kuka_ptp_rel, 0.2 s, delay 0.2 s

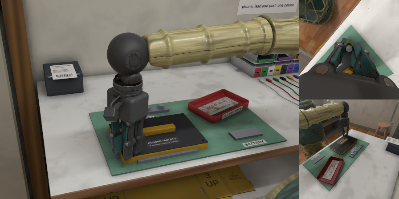R joints 108 21 87 113 -73 -87 -28, 569 109 50, 0 0 -100, 88 48 0, 24. Torso joints 393. Camera -31 285 513, 82 -31 -47, -33 -94 5

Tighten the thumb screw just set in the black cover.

PTP_REL {A1 -2.14, A2 -0.08, A3 2.18, A4 -0.08, A5 -1.30, A6 -2.09, A7 -21.91}
